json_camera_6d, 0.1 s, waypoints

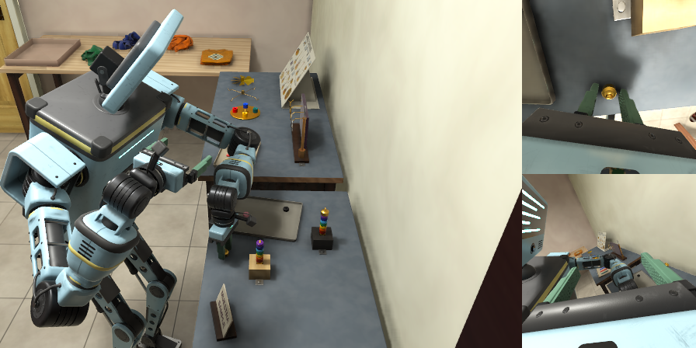R -177 -51 1052, 41 -45 79, 90 36 -26, 110. L -113 241 1419, -2 83 56, -36 52 -78, 37. Base. Camera 1014, 1 -83 -56
{"right": {"position": [-0.177, -0.051, 1.052], "rotation": [0.168, -0.819, -0.549, 0.897, 0.358, -0.260], "gripper": 0.110}, "left": {"position": [-0.113, 0.241, 1.419], "rotation": [0.931, 0.216, -0.293, -0.364, 0.516, -0.776], "gripper": 0.037}, "base": [0.000, 0.000, 0.000]}

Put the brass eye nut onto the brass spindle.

{"right": {"position": [-0.177, -0.052, 1.052], "rotation": [0.168, -0.819, -0.549, 0.896, 0.359, -0.260], "gripper": 0.110}, "left": {"position": [-0.113, 0.241, 1.418], "rotation": [0.929, 0.216, -0.300, -0.369, 0.516, -0.773], "gripper": 0.000}, "base": [-0.001, 0.000, 0.000]}
